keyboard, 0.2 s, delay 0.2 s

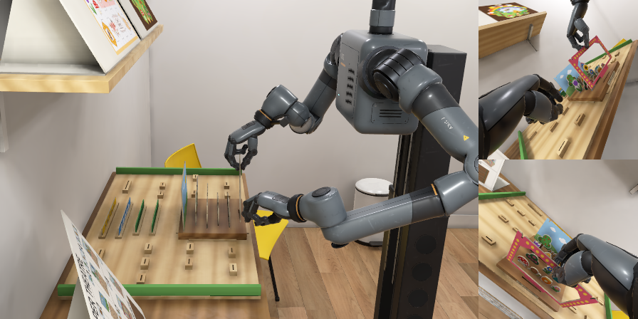R 21 520 1514, -3 100 -1, -99 -3 -15, 0, tips 18 44 120, 25 59 122, 6 56 120, -12 33 67. L 65 582 1254, -42 85 33, 68 53 -51, 5, tips 19 -52 119, 26 -73 125, 6 -73 125, -12 -33 68. Base. Camera 704, 1 31 95, 100 -3 0

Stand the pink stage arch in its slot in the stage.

R> d1 f4 q1 j1 L> x1
